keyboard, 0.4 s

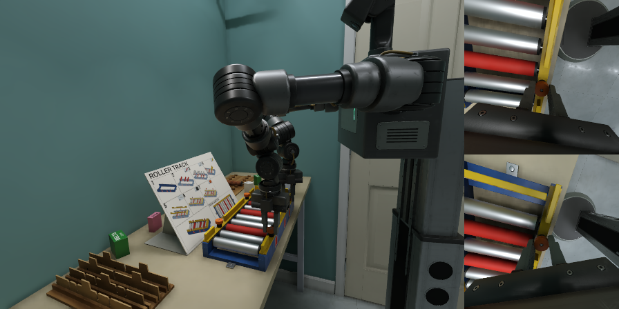R 219 373 936, 0 100 0, 100 0 6, 26. L 106 372 684, 0 100 0, 88 0 -47, 25. Base. Camera 452, -1 18 98, 100 5 0

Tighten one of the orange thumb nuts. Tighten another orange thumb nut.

R> e6 x26 L> a1 x25
